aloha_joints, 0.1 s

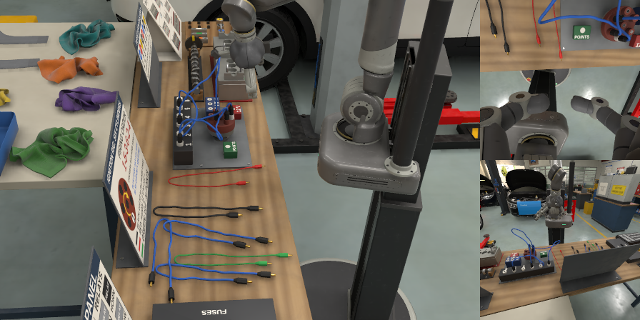R joints 5 -8 9 121 -31 90 58, 383 1 313, -14 -11 -98, 19 -98 8, 28, tips 0 -26 158, 30 124 157, 0 25 160, -30 125 157. Torso joints 812. Base. Camera 198 1501 1171, 11 -79 -60, -99 -17 3
[0.085, -0.136, 0.158, 2.107, -0.547, 1.575, 1.018, 0.18, 0.000, -0.026, 0.158, 0.030, 0.124, 0.157, 0.000, 0.025, 0.160, -0.030, 0.125, 0.157, 0.812, 0.000, 0.000, 0.000]

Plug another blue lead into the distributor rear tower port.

[0.040, -0.031, 0.220, 2.039, -0.592, 1.746, 1.093, 0.18, 0.000, -0.026, 0.158, 0.030, 0.125, 0.157, 0.000, 0.025, 0.160, -0.030, 0.125, 0.157, 0.812, 0.000, 0.000, 0.000]
